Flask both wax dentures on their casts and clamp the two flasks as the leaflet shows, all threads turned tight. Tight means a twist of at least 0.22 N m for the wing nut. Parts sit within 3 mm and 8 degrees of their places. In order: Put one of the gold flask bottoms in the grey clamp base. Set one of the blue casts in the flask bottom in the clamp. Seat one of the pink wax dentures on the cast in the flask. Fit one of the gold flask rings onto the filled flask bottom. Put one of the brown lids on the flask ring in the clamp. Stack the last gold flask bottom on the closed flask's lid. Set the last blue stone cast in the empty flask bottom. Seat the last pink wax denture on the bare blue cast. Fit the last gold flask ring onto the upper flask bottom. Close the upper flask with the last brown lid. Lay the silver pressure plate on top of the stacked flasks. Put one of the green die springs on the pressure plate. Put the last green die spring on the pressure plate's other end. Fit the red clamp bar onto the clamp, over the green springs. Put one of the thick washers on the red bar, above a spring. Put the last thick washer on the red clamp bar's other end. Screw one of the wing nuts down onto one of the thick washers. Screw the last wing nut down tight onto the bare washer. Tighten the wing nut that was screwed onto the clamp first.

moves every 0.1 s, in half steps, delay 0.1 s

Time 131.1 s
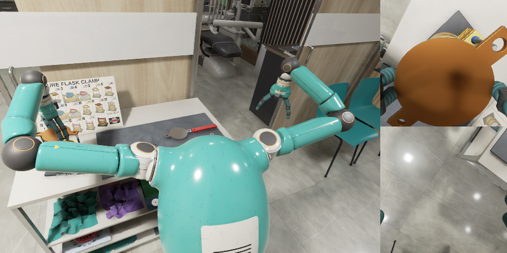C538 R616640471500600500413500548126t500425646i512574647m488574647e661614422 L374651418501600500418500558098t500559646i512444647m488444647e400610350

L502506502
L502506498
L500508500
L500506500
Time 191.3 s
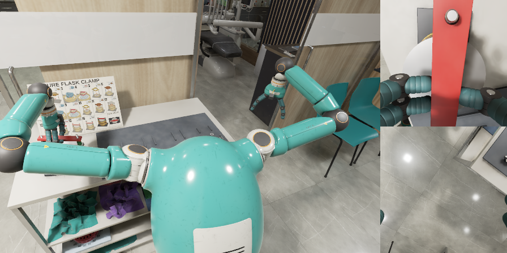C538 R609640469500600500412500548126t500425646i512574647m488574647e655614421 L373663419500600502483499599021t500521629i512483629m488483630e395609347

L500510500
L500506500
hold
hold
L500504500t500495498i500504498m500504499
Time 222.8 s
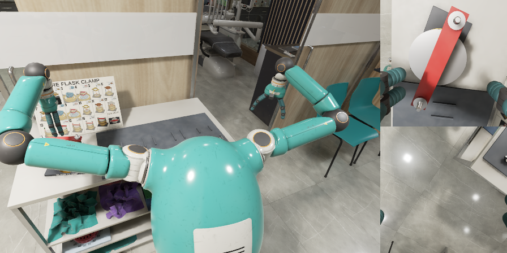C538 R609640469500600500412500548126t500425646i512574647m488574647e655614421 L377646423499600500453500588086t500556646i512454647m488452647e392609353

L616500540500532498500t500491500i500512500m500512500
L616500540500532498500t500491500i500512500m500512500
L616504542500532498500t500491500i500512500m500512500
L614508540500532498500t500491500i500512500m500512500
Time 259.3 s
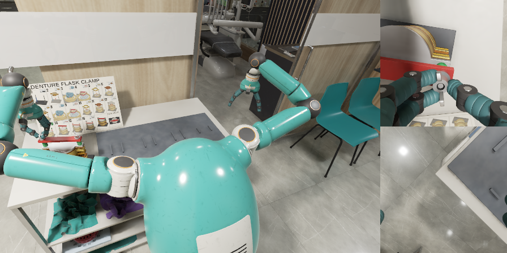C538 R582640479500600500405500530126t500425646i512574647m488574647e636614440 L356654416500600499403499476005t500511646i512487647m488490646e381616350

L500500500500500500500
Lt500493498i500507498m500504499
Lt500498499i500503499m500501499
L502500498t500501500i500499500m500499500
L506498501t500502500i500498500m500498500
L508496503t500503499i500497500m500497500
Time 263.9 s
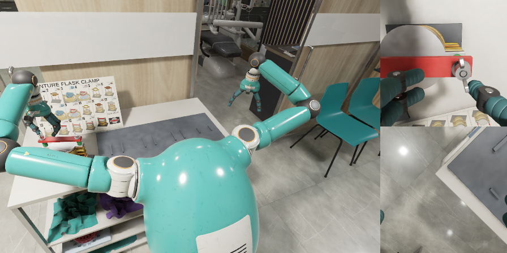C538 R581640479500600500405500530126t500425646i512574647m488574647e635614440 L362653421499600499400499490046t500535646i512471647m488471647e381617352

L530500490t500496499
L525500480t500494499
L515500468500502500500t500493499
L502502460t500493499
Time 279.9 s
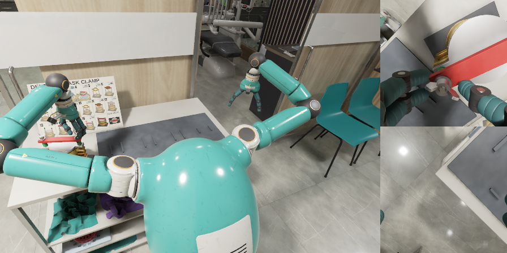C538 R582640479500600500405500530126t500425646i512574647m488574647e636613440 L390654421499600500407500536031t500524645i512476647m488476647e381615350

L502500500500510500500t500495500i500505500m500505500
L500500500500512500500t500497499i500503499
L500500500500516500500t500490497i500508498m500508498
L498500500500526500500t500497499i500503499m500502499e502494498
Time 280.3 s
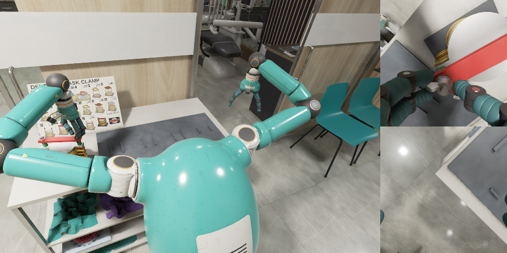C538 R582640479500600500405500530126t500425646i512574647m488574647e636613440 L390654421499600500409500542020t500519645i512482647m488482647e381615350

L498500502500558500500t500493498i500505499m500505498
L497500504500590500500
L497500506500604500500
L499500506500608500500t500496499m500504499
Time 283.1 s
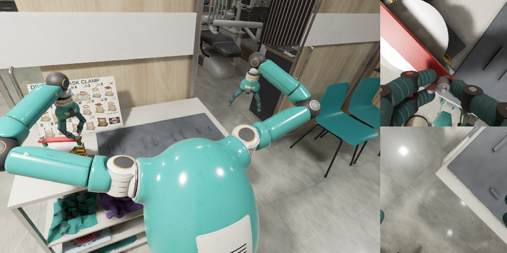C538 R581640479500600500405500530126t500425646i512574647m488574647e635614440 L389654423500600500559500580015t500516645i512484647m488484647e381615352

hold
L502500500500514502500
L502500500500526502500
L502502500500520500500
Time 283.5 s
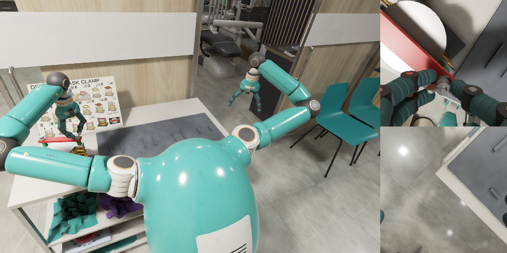C538 R581640479500600500405500530126t500425646i512574647m488574647e636614440 L389654423500600499565501576015t500516645i512484647m488483647e381616352

hold
hold
L502500500500514500500
L502500500500526500500
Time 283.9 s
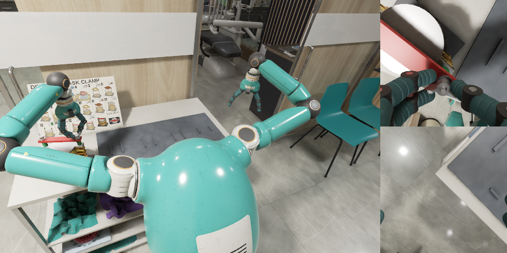C538 R581640479500600500405500530126t500425646i512574647m488574647e635614440 L389654423500600500570500572015t500516645i512484647m488483647e381616352

L502502500500520500500
hold
hold
L502500500500510500500
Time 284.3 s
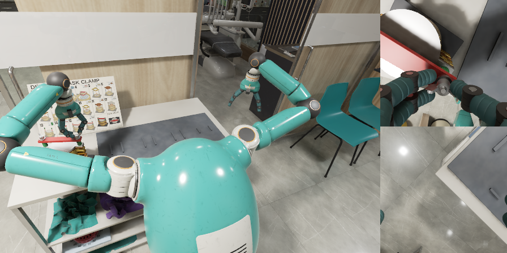C538 R581640479500600500405500530126t500425646i512574647m488574647e635614440 L389654423500600500576500564015t500516645i512484647m488483647e381616352

L502500500500514500500
L502500500500510500500
L502500500500506500500
hold
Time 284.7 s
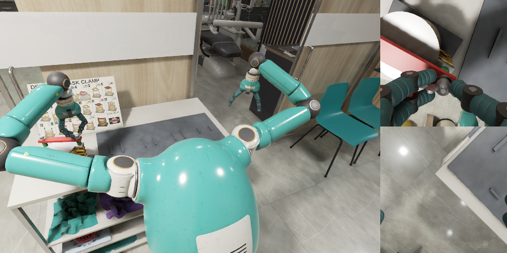C538 R581640479500600500405500530126t500425646i512574647m488574647e635614440 L390654423500600499580500560015t500516645i512484647m488483647e381616353

hold
L502500500500510500500
L502500500500516500500
hold
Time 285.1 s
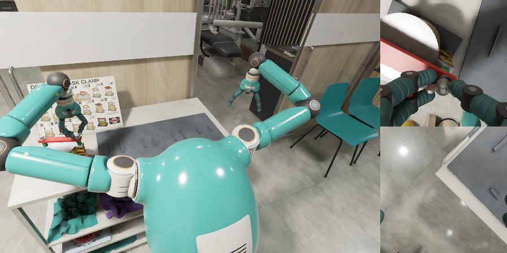C538 R581640479500600500405500530126t500425646i512574647m488574647e635614440 L390654423500600499582500557015t500516645i512484647m488483647e381616353

hold
L502500500500510500500
L502500500500516500500
hold
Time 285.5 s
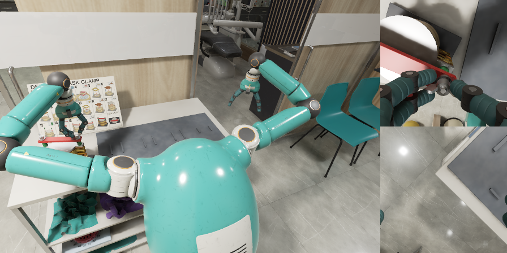C538 R581640479500600500405500530126t500425646i512574647m488574647e636614440 L390654423500600499586500552015t500516645i512484647m488483647e381616353

hold
L502500500500510500500
L502500500500516500500
L502500500502512500500
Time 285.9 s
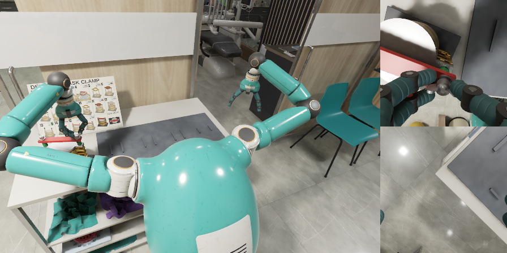C538 R581640479500600500405500530126t500425646i512574647m488574647e635614440 L390654423500600499588500547015t500516645i512484647m488483647e381616353

hold
L502500500500504500500
hold
L502500500500504500500
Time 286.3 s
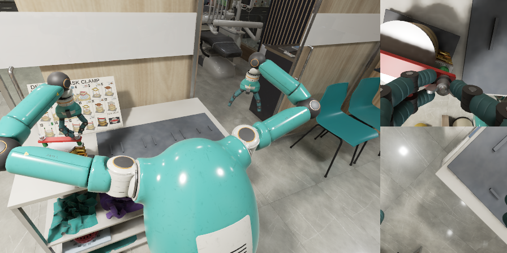C538 R581640479500600500405500530126t500425646i512574647m488574647e635614440 L390654423500600499590500544015t500515645i512484647m488483647e381616353

L502500500500510500500
L502500500500514500500
L502500500500512500500
hold
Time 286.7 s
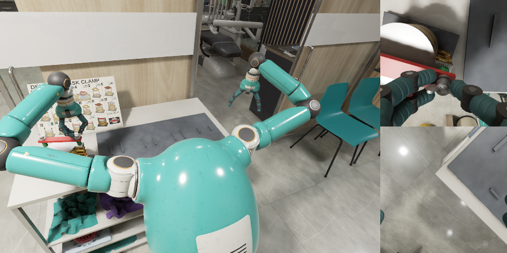C538 R581640479500600500405500530126t500425646i512574647m488574647e635614440 L390654424500600499592500539015t500515645i512484647m488483647e381616353

hold
L502500500502508500500
L502500500502514500500
L502500500500512500500
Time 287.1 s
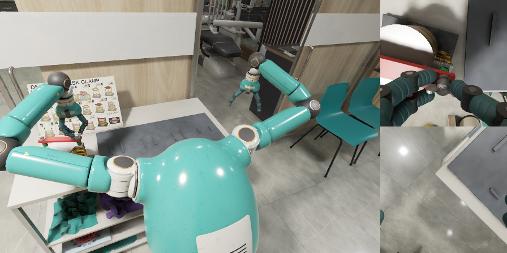C538 R581640479500600500405500530126t500425646i512574647m488574647e635614440 L390654424500600500593500536015t500515645i512484647m488483647e381616353

hold
hold
L502500500500510500500
L502500500500516500500
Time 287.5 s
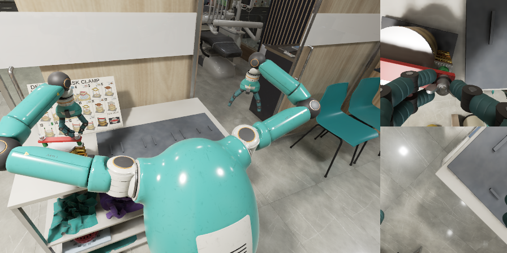C538 R581640479500600500405500530126t500425646i512574647m488574647e635614440 L390654424500600499594500533015t500515645i512484647m488483647e381616353

L502500500502512500500
hold
L500500500500504500500
hold
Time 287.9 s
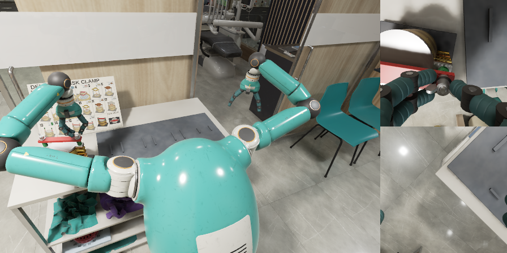C538 R581640479500600500405500530126t500425646i512574647m488574647e635614440 L390654424500600500596500528015t500515645i512484647m488483647e381616353

L502500500500504500500
L502500500500510500500
L502500500500516500500
hold
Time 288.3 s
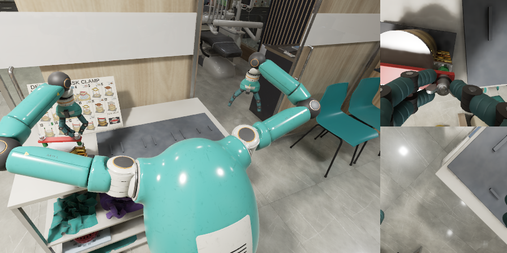C538 R581640479500600500405500530126t500425646i512574647m488574647e636614440 L390654424500600499597500524015t500515645i512484647m488483647e381617353

hold
L502500500500512500500
L502500500500518500500
hold
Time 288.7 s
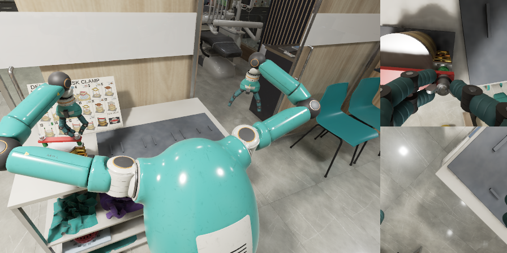C538 R581640479500600500405500530126t500425646i512574647m488574647e635614440 L390654424500600499598500518015t500515645i512484647m488483647e381617354

hold
L502500500502512500500
L502500500502516500500
L502500500500512500500
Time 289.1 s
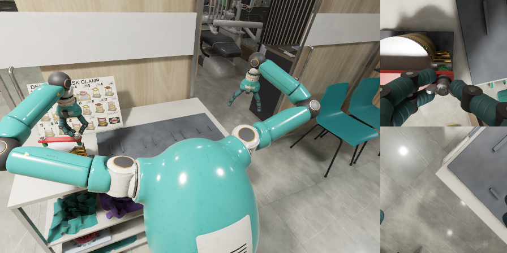C538 R581640479500600500405500530126t500425646i512574647m488574647e635614440 L390654424500600500599500512015t500515645i512484647m488483647e381617353

hold
hold
L502500500500510500500
L502500500500516500500
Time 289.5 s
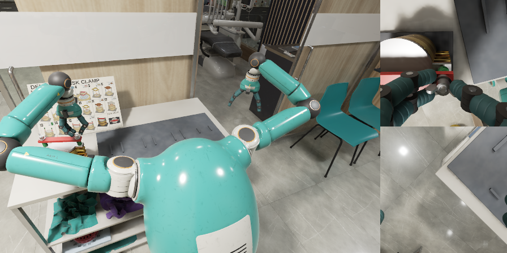C538 R581640479500600500405500530126t500425646i512574647m488574647e635614440 L390654424500600499600500509015t500515645i512484647m488483647e381617353

L502500500500514500500
hold
hold
L502500500500510500500
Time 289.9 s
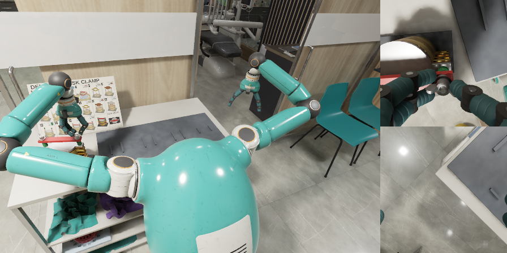C538 R581640479500600500405500530126t500425646i512574647m488574647e635614440 L391654424500600499600500503015t500515645i512484647m488483647e381617354

L502500500500516500500
hold
hold
L502500500502512500500
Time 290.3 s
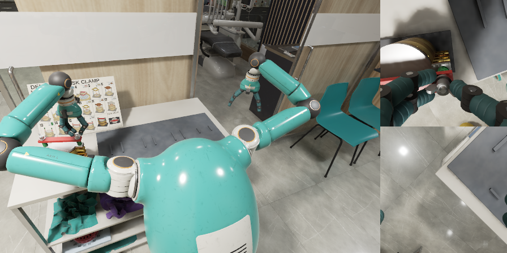C538 R581640479500600500405500530126t500425646i512574647m488574647e635614440 L391654424500600499600500498015t500515645i512484647m488483647e381617354

L502500500502518500500
L502500500500514500500
hold
hold
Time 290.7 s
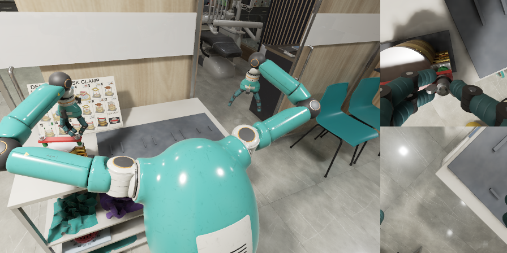C538 R581640479500600500405500530126t500425646i512574647m488574647e635614440 L391654424500600499600500491015t500515645i512484647m488483647e381617354

L502500500500510500500
L502500500500516500500e501496496
hold
hold
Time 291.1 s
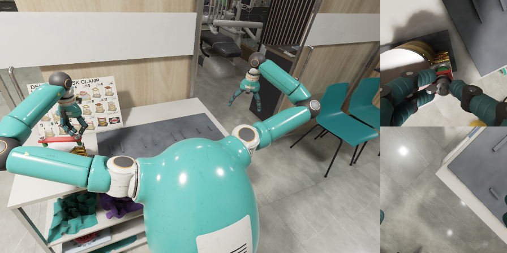C538 R581640479500600500405500530126t500425646i512574647m488574647e635614440 L391654424500600499599500486015t500515645i512484647m488483647e381617354

L500500500500506500500
hold
hold
L502500500500510500500
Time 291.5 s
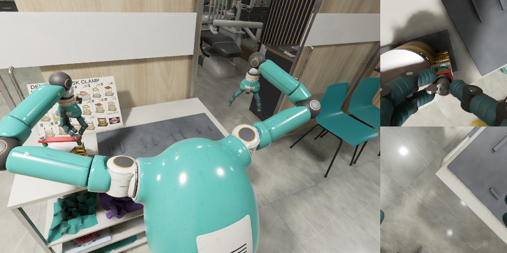C538 R582640479500600500405500530126t500425646i512574647m488574647e636613440 L391654424500600499599500485015t500516645i512484647m488483647e381616353

L502500500500516500500
hold
hold
L502500500500506500500
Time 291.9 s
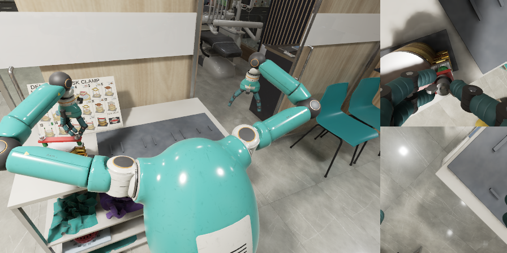C538 R581640479500600500405500530126t500425646i512574647m488574647e636613440 L391654424500600499598500480015t500516645i512484647m488483647e381616354

hold
L502500500502508500500
L502500500502514500500
L502500500500516500500
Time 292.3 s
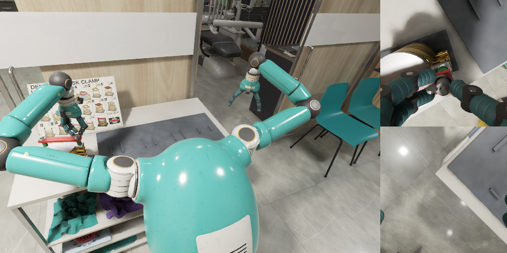C538 R581640479500600500405500530126t500425646i512574647m488574647e636613440 L391654424499600500597501477015t500515645i512484647m488483647e381616353

hold
hold
L502500500500510498500
L502500500500516498500
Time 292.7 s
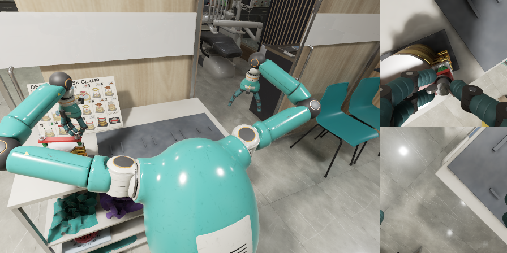C538 R581640479500600500405500530126t500425646i512574647m488574647e636613440 L391654424500600499596500473015t500515645i512484647m488483647e381617353

L502500500500514500500
hold
hold
L502500500500512500500
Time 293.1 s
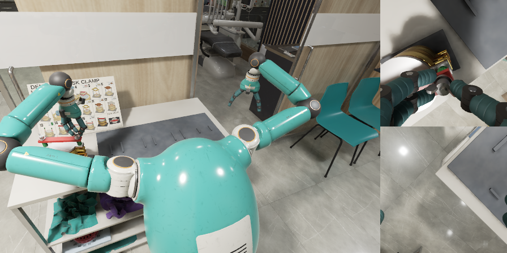C538 R581640479500600500405500530126t500425646i512574647m488574647e636613440 L391654424500600499595500468015t500516645i512484647m488483647e381617354

L502500500500518500500
hold
hold
L500500500502472500500t500502500i500499500m500501500
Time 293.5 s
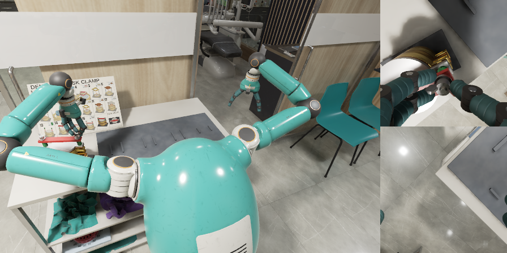C538 R581640479500600500405500530126t500425646i512574647m488574647e636613440 L391654423500600499593500464015t500516645i512484647m488483647e381617354

L498496500502442500500t500506500i500495500m500497500
L498486500500456500500t500513501i500488500m500490500
L500474502t500516500i500485500m500485499
L505454505t500513500i500487500
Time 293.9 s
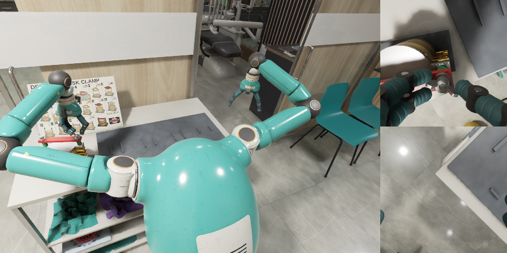C538 R582640479500600500405500530126t500425646i512574647m488574647e636613440 L391652424500600499600500493030t500524646i512477647m488477647e381617354

L517442511m500492500e504486529
L547458527t500503500i500497500
L572480543500500500500e507488564
L578492546e511482562
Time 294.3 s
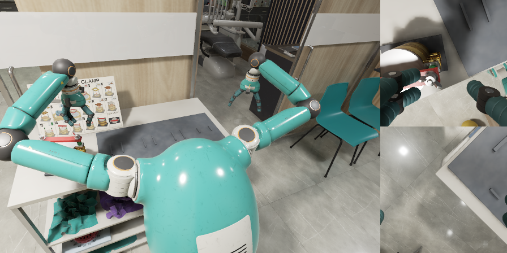C538 R582640479500600500405500530126t500425646i512574647m488574647e635614440 L398642428500600499600500493050t500534646i512467647m488467647e381614361

L571496541e512482552
L552500530e512484540
L532498519e509488524
L513498508
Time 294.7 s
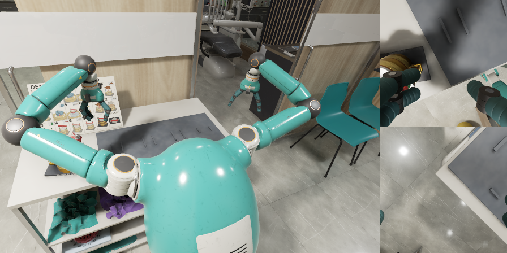C538 R582640479500600500405500530126t500425646i512574647m488574647e636613440 L412641436500600499600500493050t500534646i512467647m488467647e384611373

hold
hold
L500500500
hold
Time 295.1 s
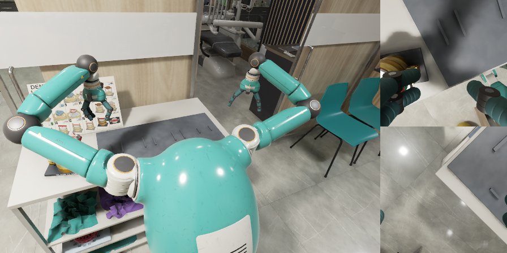C538 R581640479500600500405500530126t500425646i512574647m488574647e636613440 L413641437500600500600500493050t500534646i512467647m488467647e384610374

hold
hold
hold
hold
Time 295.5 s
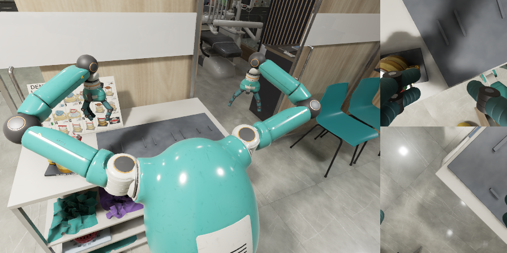C538 R582640479500600500405500530126t500425646i512574647m488574647e636613440 L413641437500600500600500493050t500534646i512467647m488467647e384610374

hold
hold
hold
hold
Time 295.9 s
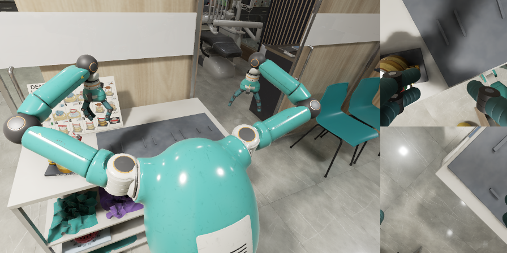C538 R582640479500600500405500530126t500425646i512574647m488574647e636613440 L413641437500600500600500493050t500534646i512467647m488467647e384610374

done
